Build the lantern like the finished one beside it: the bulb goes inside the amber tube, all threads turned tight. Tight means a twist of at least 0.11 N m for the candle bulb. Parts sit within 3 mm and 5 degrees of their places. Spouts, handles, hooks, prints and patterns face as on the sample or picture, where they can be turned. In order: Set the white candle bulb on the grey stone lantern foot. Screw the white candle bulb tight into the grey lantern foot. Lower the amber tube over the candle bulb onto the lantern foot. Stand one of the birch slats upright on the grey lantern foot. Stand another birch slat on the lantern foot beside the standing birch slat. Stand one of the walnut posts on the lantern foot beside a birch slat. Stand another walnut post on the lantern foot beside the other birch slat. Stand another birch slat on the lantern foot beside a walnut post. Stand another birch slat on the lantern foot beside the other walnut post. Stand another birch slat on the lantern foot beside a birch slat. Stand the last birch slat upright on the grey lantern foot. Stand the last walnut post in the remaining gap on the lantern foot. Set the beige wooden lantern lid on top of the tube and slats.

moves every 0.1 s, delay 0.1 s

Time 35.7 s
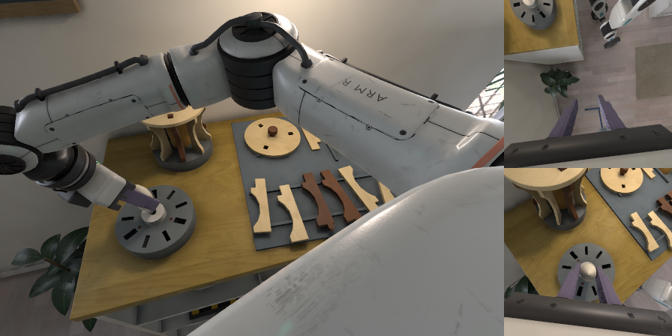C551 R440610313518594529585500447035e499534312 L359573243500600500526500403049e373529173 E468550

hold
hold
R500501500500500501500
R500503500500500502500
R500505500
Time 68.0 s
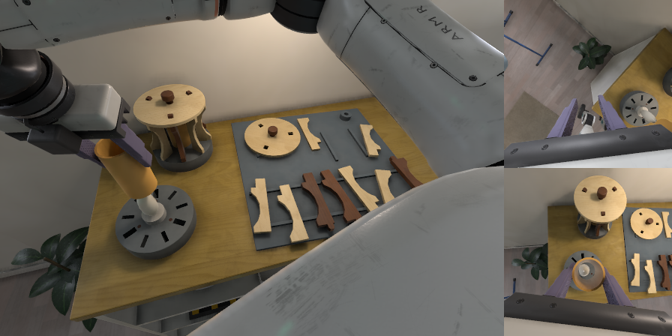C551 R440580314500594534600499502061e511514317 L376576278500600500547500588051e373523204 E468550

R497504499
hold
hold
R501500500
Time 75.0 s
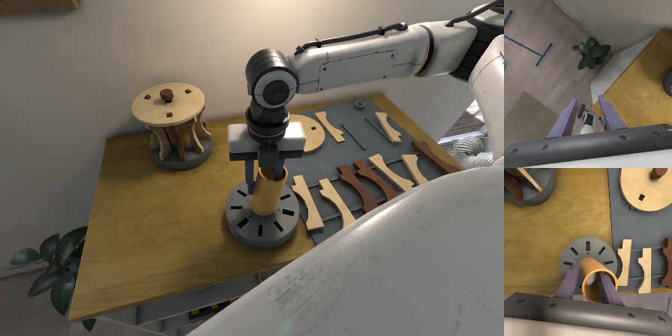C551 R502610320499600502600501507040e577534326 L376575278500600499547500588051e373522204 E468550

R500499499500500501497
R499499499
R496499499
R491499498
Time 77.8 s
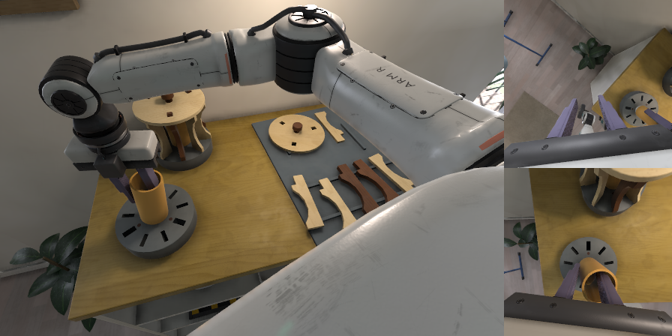C551 R439610314498600502600502507040e514535323 L376575278500600500547500588051e373522205 E468550

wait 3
R499500500
hold
R499501500500502501500
R500501500500505501500
R500501500500509500500
R500501500500512500500
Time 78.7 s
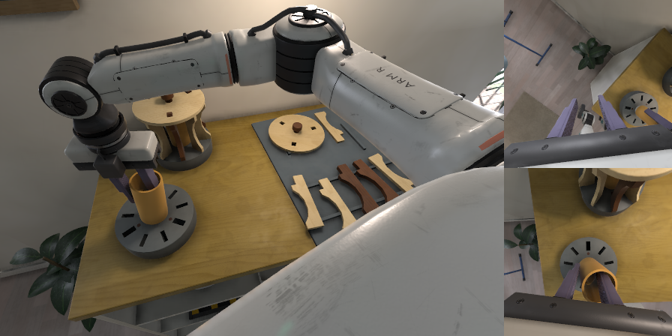C551 R439610314498600502600502502040e514536323 L376575278500600500547500588051e373522205 E468550

R500501499499510500500
R502501500499507500500
R502501500500504500500
hold
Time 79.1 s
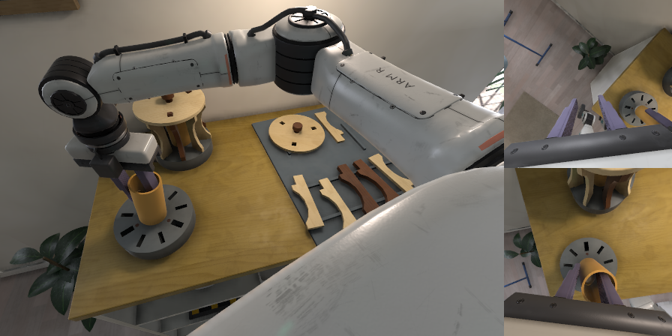C551 R439610314498600502600503490039e515536323 L376575278500600500547500588051e373522205 E468550

hold
hold
hold
R502501500500503500500
R502501500500505500500
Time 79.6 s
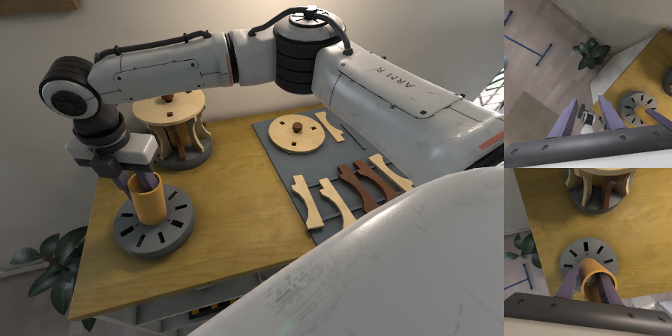C551 R439609314497600502599503489039e515536323 L376575278500600500547500588051e373522205 E468550

R502501499499507499500
R503501499499510499500
R503501499500514500500
R503501499500516499500
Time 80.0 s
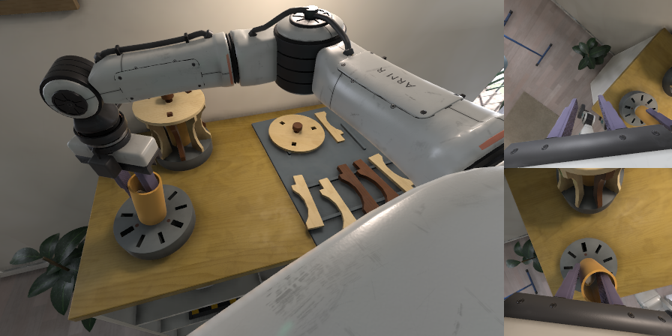C551 R439609315498600503597503475040e515536323 L376575278500600500547500588051e373522205 E468550

R503502499500515499500
R503502498499513500500
R502502500500510500500
R501501500500506499500e499496499 L500500500
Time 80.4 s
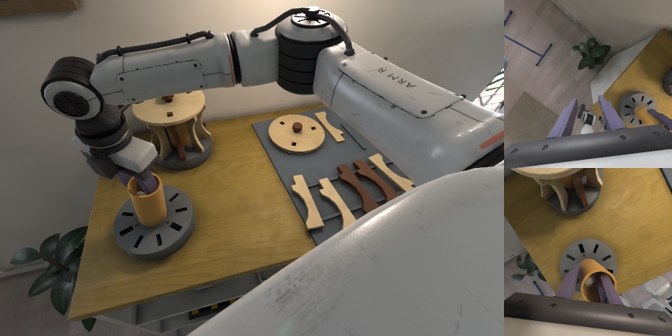C551 R440609314498600503591503458039e515536323 L376575278500600500547500588051e373522205 E468550

hold
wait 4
R500501500500501500505
hold
hold
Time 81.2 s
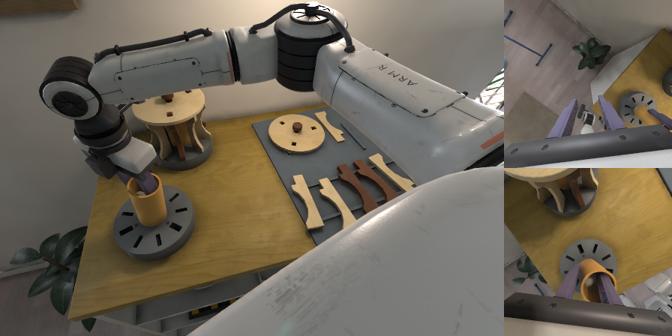C551 R440609314499600503590502457039e515535323 L376574278500600500547500588051e373522205 E468550

hold
hold
hold
hold
R501500501
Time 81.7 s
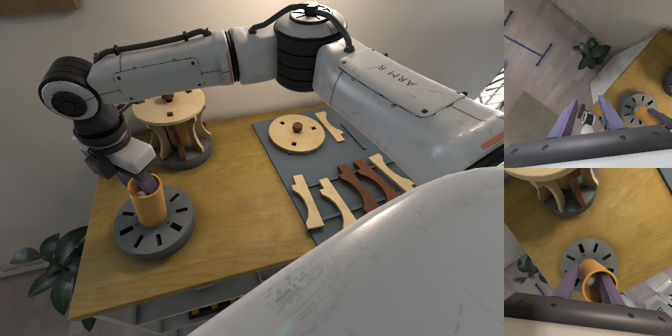C551 R440609314499600503590502456044e515535323 L376574278500600500547500588051e373522205 E468550

R501497501
R500494500
R499491500
R499490500
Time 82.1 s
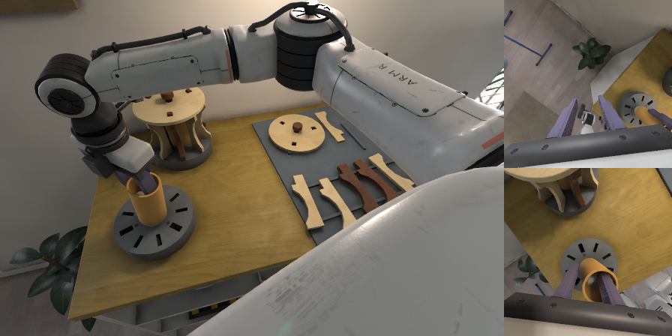C551 R440607314499600503590502456044e514534323 L376574278500600500547500588051e373522205 E468550

R499492500
R499495501
R500497500
R500499500
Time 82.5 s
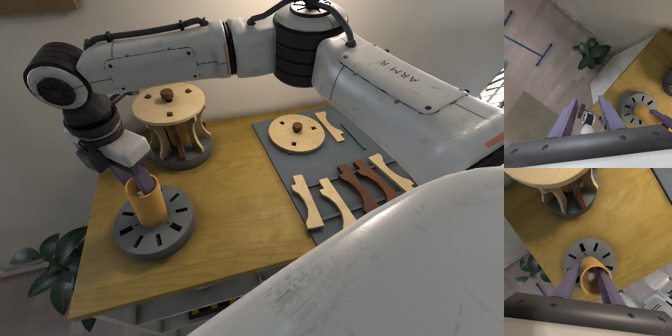C551 R439605314499600503590502456044e514533323 L376574278500600500547500588051e373522205 E468550

hold
hold
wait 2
R500496500
R499491499
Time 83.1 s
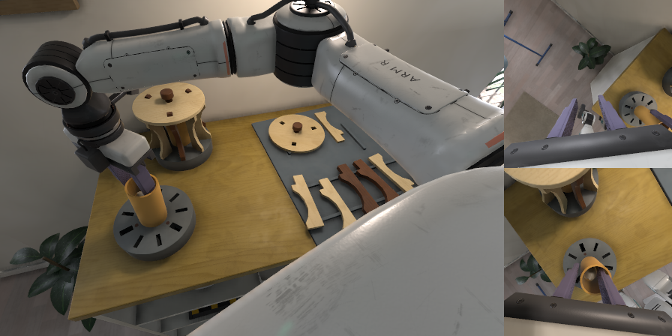C551 R439604314499600503590502456044e514532323 L376574278500600500547500588051e373522205 E468550

R495482498
R493475498
R494470498
R496468498
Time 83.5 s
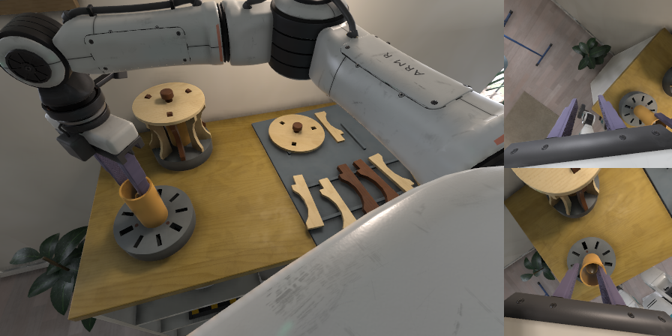C551 R437594313499600503590502456044e512528321 L376574278500600500547500588051e373522205 E468550

R500473499500499500500
R505481500500497500500e506488501
R513490501500493500500e512490505
R522496500500489499500e518497509
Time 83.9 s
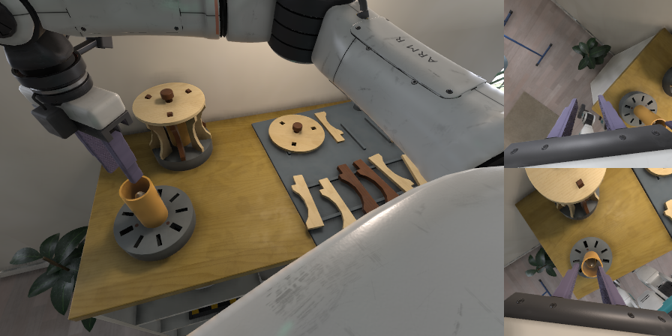C551 R439585313499600503592502461044e514523322 L376575278500600500547500588051e373522205 E468550

R529499500500485499500e525501512
R534500501499482499500e532503514
R536500501499481499500e534502513
R537500500500481499482e532501510
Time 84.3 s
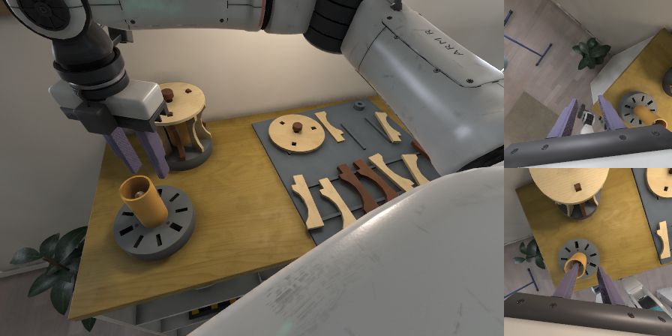C551 R454585313499600502599502486044e528524327 L376575278500600500547500588051e373522204 E468550

R536500500500481499500e534503509
R536500501499481499500e533503507
R537501501499481499500
R537500500500481499500
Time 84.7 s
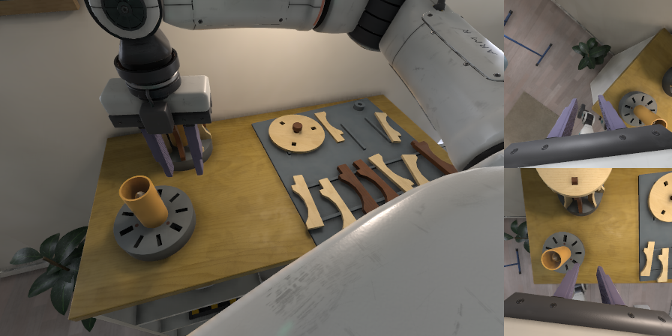C551 R470585313498600502599501516026e543525330 L376575278500600500547500588051e373522205 E468550

R536500500500481498500
R536502501500481498500
R536506501499482499500
R537509500499481499500
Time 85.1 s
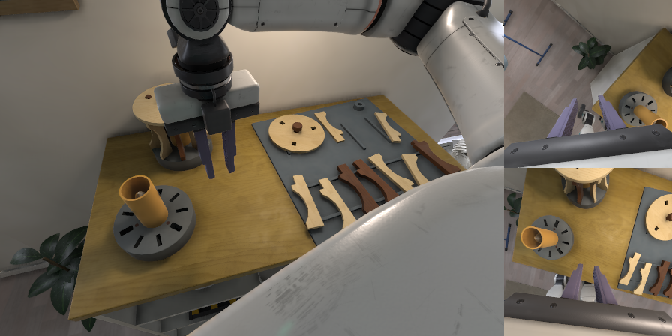C551 R486586314499600502590500544026e559527331 L376575278500600500547500588051e373522205 E468550

R537512500500481499500
R536514500500481499500
R536516501500481499500
R536516501500481499500
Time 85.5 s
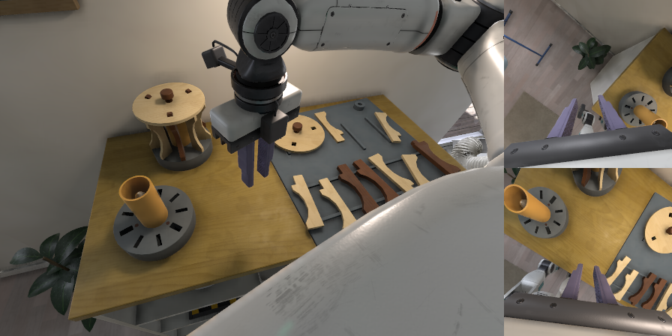C551 R502592314499600502573500568026e577532327 L376575278500600500547500588051e373522205 E468550

R537517500499481499500
R536517500500481499500
R536516501500481499500
R536516501500481499500
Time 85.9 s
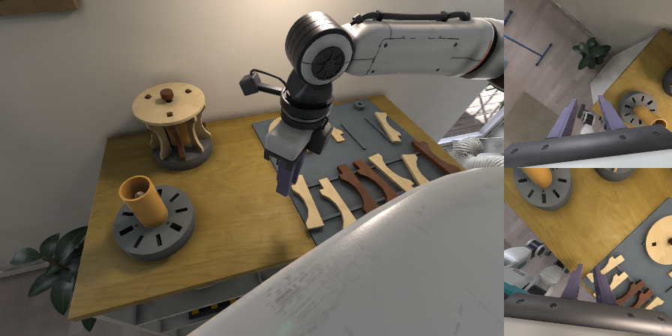C551 R518599314499600501550500586026e594536318 L376575278500600500547500588051e373522205 E468550

R537516500500481499500
R537516500500481499500
R536516501500481499500
R535516501500480500500
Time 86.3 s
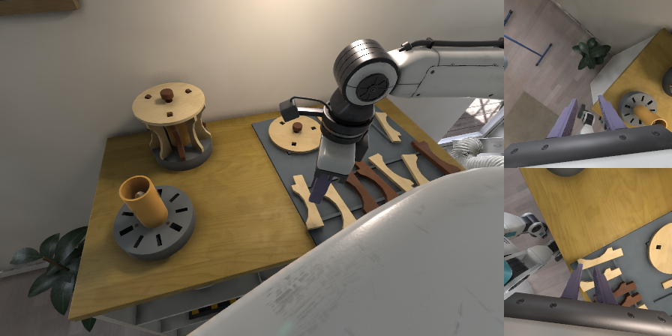C551 R535607314500600501523499597026e609538304 L376575278500600500547500588051e373522205 E468550

R530516500500480500500
R524517500500481499500
R516517501500481499500
R509516500500481499500
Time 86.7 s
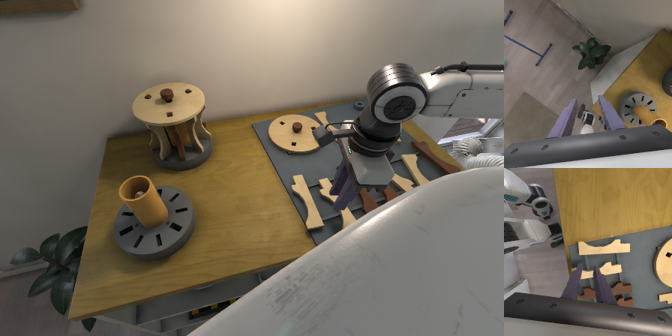C551 R545614314500600500494500600026e617537293 L376575278500600500547500588051e373522205 E468550

R503514500500483500500
R500512500500485500500
R500509500500489500500
R500505500500494500500
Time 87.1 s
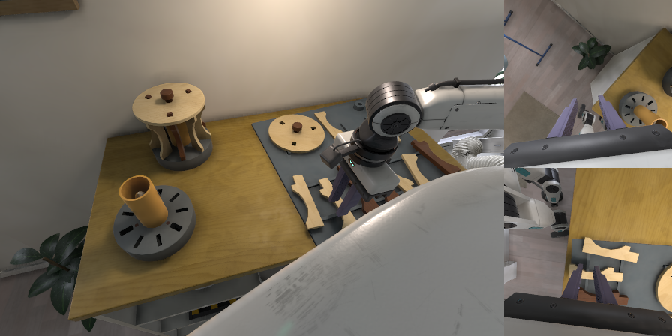C551 R546620314500600500471500596026e617537293 L376575278500600500547500588051e373522205 E468550

hold
R500500500500499500500
hold
hold
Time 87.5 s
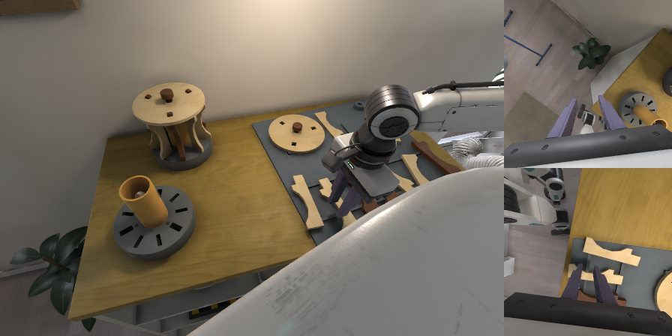C551 R546620314500600500469500595026e617537294 L376575278500600500547500588051e373522205 E468550

hold
R498503500
R496507499
R496512498
R496516498
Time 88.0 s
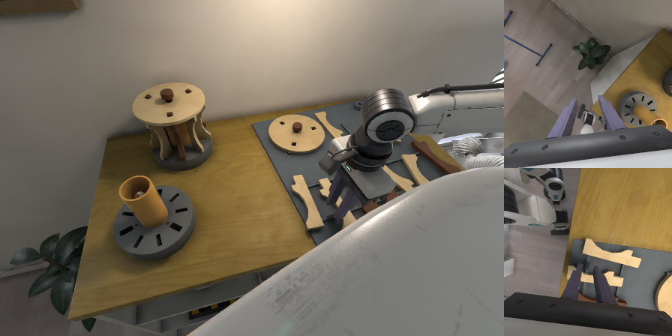C551 R545623314500600500469500595026e616537296 L376575278500600500547500588051e373522205 E468550

R498518499
R499518500
R500514500
R500508500
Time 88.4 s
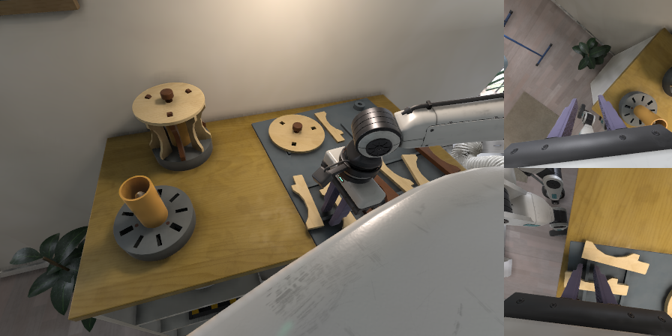C551 R545631313500600500469500595026e614539298 L376575278500600500547500588051e373522205 E468550

R500503500
hold
hold
R500500500500500500474
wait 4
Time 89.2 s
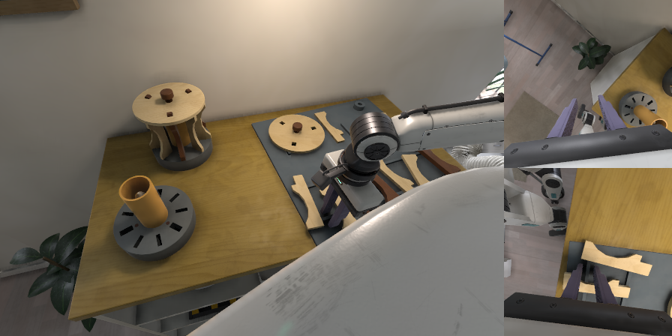C551 R545631313500600500469500595016e614539298 L376575278500600500547500588051e373522205 E468550

R500500500
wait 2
R499500500
R496500499500502500500
R491500499
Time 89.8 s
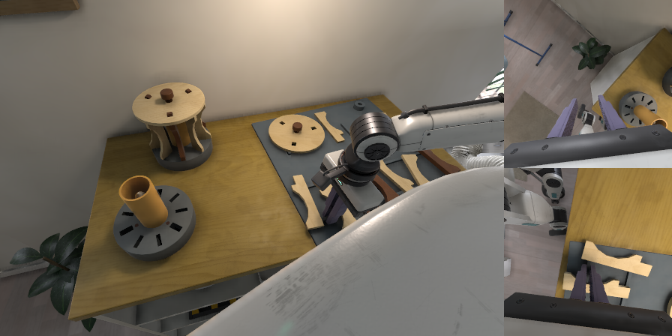C551 R544631313500600500468500595008e613539299 L376574278500600500547500588051e373522205 E468550

R486500498500503500500
R482500498500503500500
R478500497500503500500e482505521
R476500497500503500500e480504522
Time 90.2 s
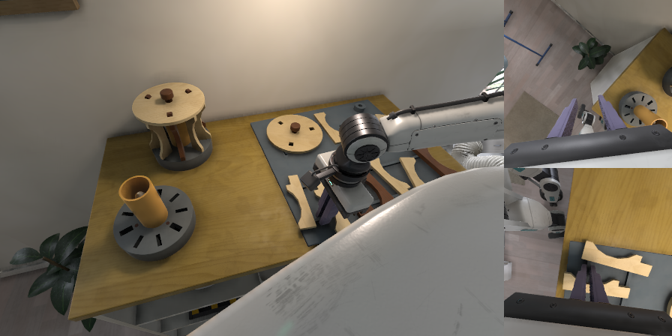C551 R538631312500600500472500596008e608541306 L376574278500600500547500588051e373522205 E468550

R476500498500502500500
R477500497500502500500
R477500497500502500500
R477500497500502500500
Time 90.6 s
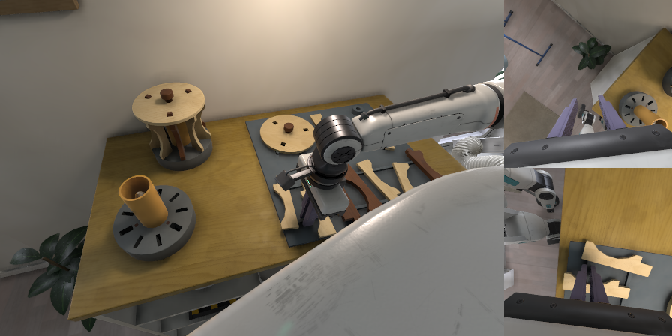C551 R528631311500600500478500598008e598544314 L376574278500600500547500588051e373522205 E468550

R476500497500501500500
R478500497500501501500
R480500497500501501500
R484500498
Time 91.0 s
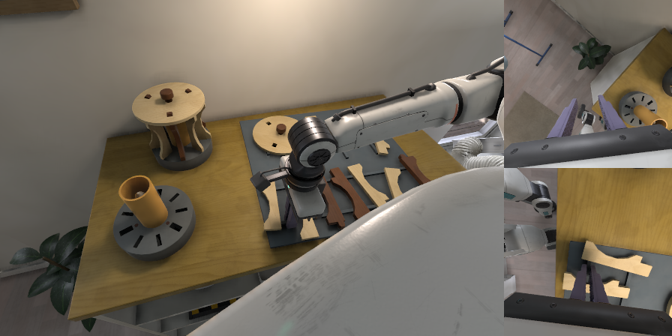C551 R518631310500600500482500598008e589546321 L376574278500600500547500588051e373522205 E468550

R489500499500500501500
R494500499
R497500499
hold
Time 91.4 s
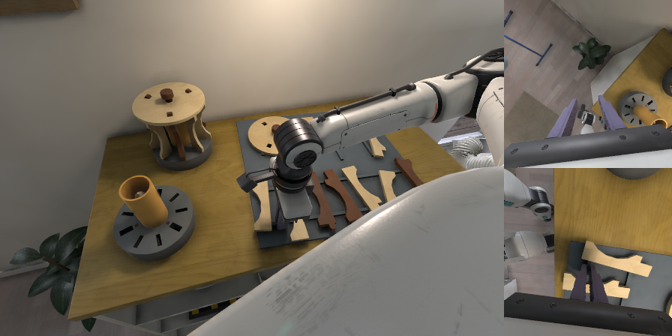C551 R514631310501600500484500599008e586547322 L376574278500600500547500588051e373522205 E468550

hold
hold
hold
R500500500500500500500
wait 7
R500500500500500500516
hold
hold
hold
hold
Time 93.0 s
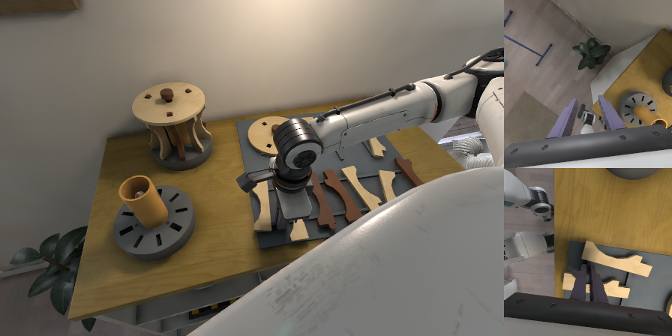C551 R514631310500600500484500599022e586547322 L376574278500600500547500588051e373522205 E468550

hold
R500499500
R500495500500499500500
R499489500
R499482500
